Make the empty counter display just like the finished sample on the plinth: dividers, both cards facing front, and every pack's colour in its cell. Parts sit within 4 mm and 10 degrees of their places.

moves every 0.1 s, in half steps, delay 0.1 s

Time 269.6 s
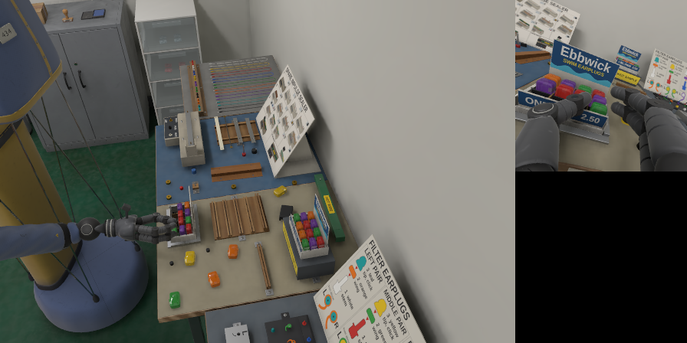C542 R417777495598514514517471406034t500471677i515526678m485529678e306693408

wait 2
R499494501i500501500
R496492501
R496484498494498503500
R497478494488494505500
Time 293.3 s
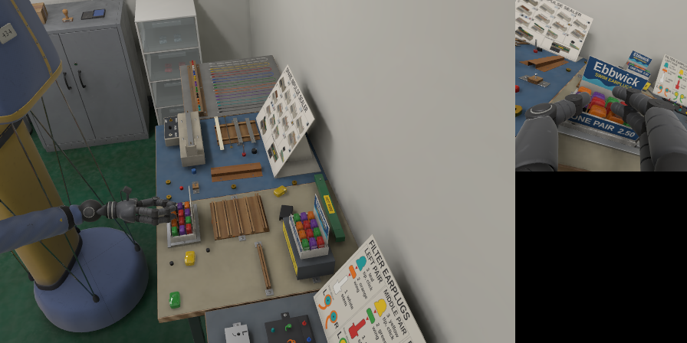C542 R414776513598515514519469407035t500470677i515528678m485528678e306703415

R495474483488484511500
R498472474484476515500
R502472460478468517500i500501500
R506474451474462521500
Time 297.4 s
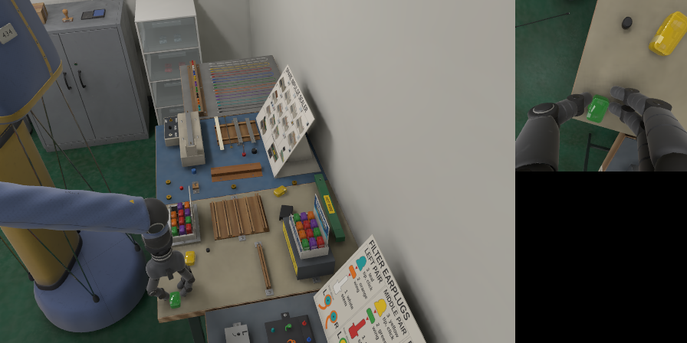C542 R426789439502600498589499545028t500474677i515524678m485523678e344642399

R500498503m500488495
R498494504t500512496m500487496
R498480507t500508497i500499500m500489497
R498460513t500506498i500502501m500489497
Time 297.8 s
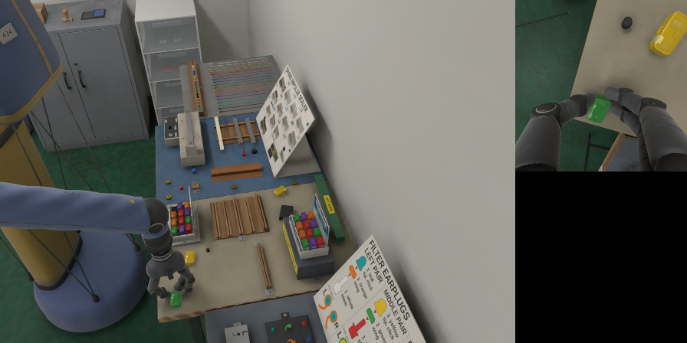C542 R426789439503600498589499545017t500479675i515513674m485524678e344642399

R495440527t500504499i500503501m500490497
R491420541t500503500i500504502m500491498e495470491
R488410557t500503500m500492498e499466493
R484412571t500503499i500503501e506470497
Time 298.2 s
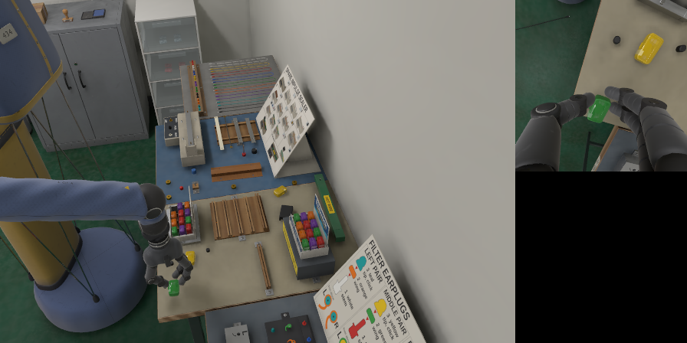C542 R425777444503600498589498545019t500478676i515515676m485524678e342637397

R481422585t500503499i500503501m500494498e518476505
R479434598t500501499m500495498
R475450606501500501500i500503501m500495499
R475464609503500500500
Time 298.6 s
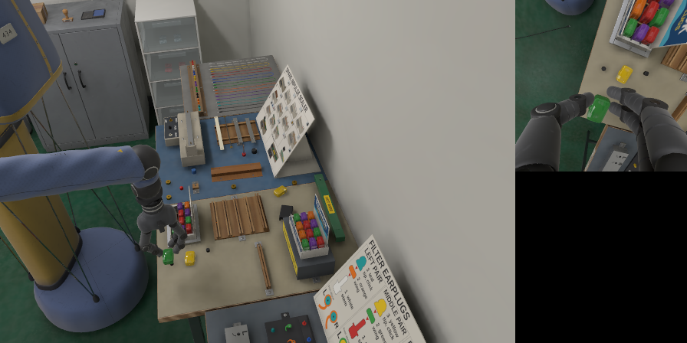C542 R421760462504600498589498545022t500477676i515519677m485524678e345632398

R476476601509502495500t500504499i500500499m500494498
R476488587515504487500t500505499i500498499m500493498e485506492
R479496568524508478500e442512472
R481500553532512470500t500506498m500493498e397522456
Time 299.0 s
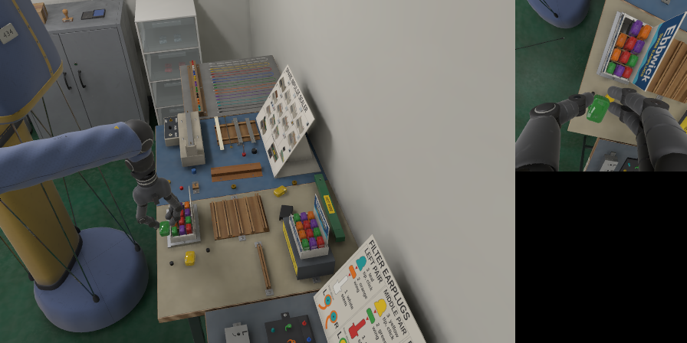C542 R417755483509600503590490543022t500476676i515519677m485523678e348633400

R483504540536512465500i500499500m500492498e372524449
R484506536537514463500m500493498e370518453
R489506535536516462500t500504499
R490506536533520462500m500494498
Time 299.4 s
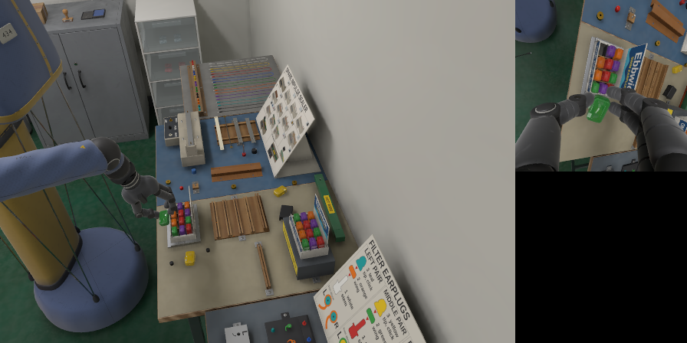C542 R414756493530593521588465531021t500477676i515518676m485523678e327637391

R490508536530522465500t500503499i500501500
R489510535530524467500
R489512535528528469500
R489512535527532470500m500493498
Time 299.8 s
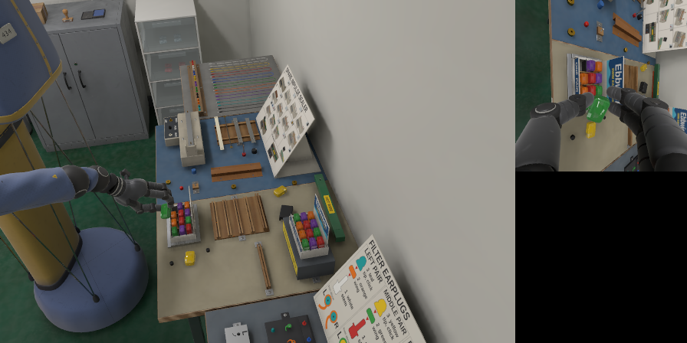C542 R413757503557574535578438504022t500477676i515519677m485523678e311644388

R490512536528534472500t500505499i500499500
R490514536530536473500m500492498
R491516538534540475500e508614544
R493518539538544476500m500494498e511632560
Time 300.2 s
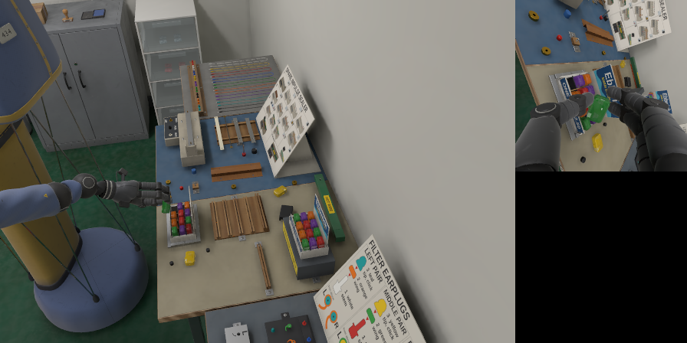C542 R412760511578555531563427472021t500477677i515518677m485523678e308661392

R497522541542546478500t500503499i500501501e508644574
R498524542548546478500t500502499i500502501m500495499e501646584
R500524541548540481500e498628583
R501524534539532486500i500502500m500496499e498602575
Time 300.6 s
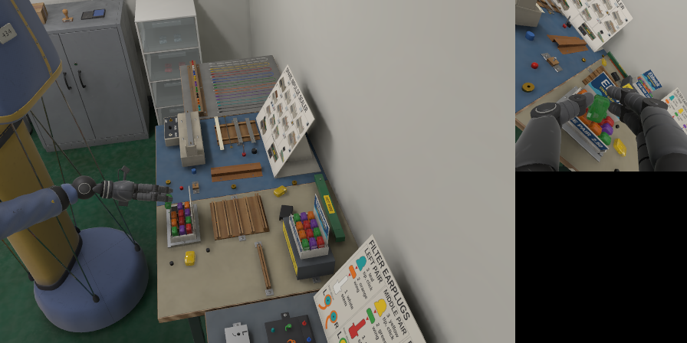C542 R412764519592534519538437432022t500476677i515519677m485523678e311689407

R503518524526520490500
R504510516513512494500m500495498
R502506509504506496500t500503499i500499500m500494498
Rt500504499
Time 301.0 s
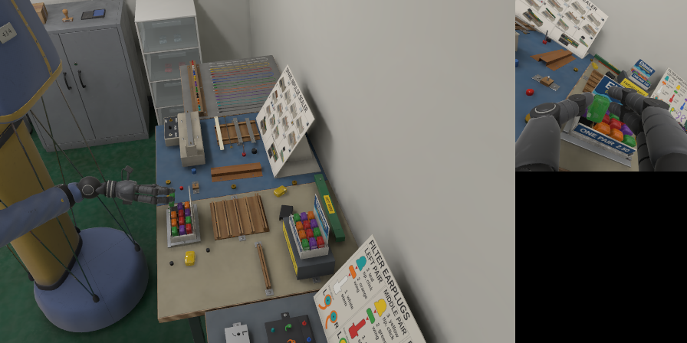C542 R413767524596525510521452415023t500476677i515521677m485523678e311704418

Rt500506498i500498499m500493498
Rt500505499
Ri500499500m500494498
R497504503
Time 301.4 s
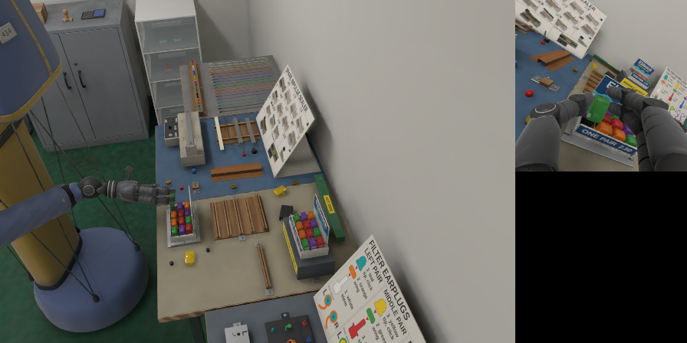C542 R413768524597524509520452415022t500476677i515519676m485523678e311706419

R497512503t500504499
R497516500t500503499i500501500m500495499
R499516499
R500512500t500502500i500502501m500496499
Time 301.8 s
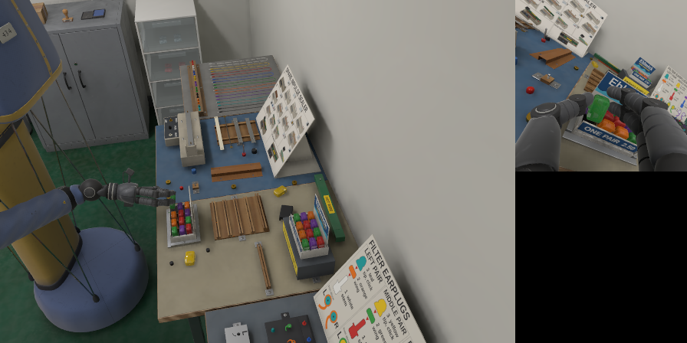C542 R413771524597524509520452415022t500476677i515519677m485523678e310706420

R501508501
R503506506t500502499
R505506509t500502499i500501500m500497499
R504504510
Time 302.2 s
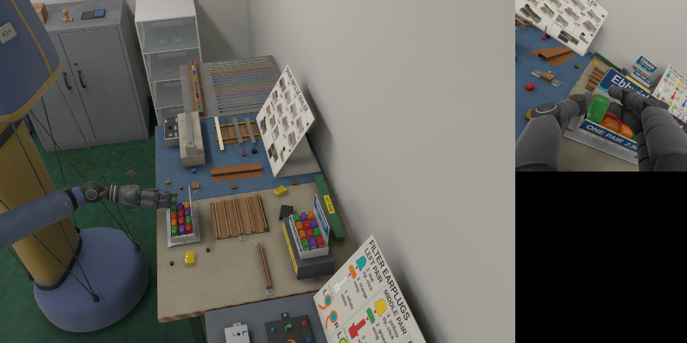C542 R414773525597524509520452415023t500476677i515521678m485523678e311707421

R500504506
R494504500507500496500m500495499e501498499
R492504494519498491500t500503499i500499499e497496494
R491506490526498487500m500494498
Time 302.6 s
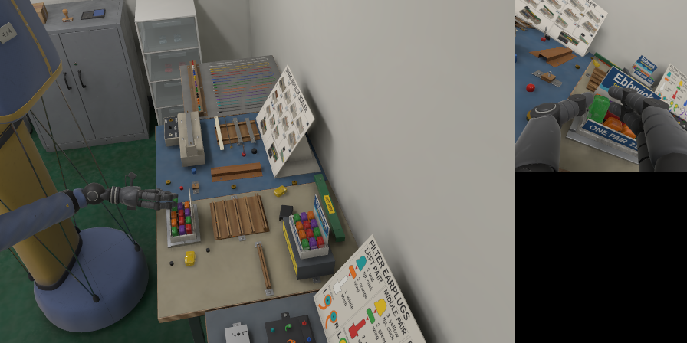C542 R414775525597521510519455413024t500476677i515521678m485523679e311708422

R489510485526498487500i500499500e473506497
R491506490517498489500e473506500
Rt500504499i500499500
R499498501501500499500
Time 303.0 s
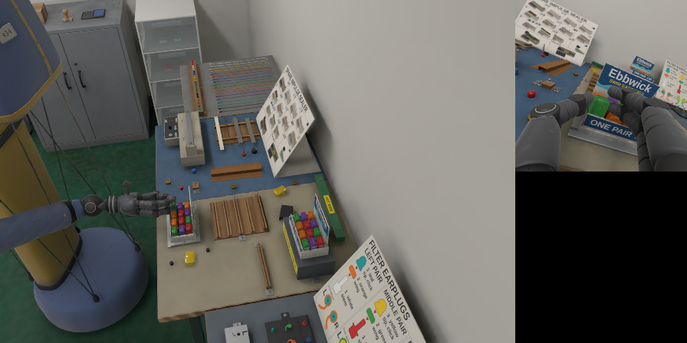C542 R412776522598511514517468407023t500476677i515520677m485523678e307710422

hold
Rt500503499m500496499
Rt500501500m500498500
Rt500499500i500501500m500501500
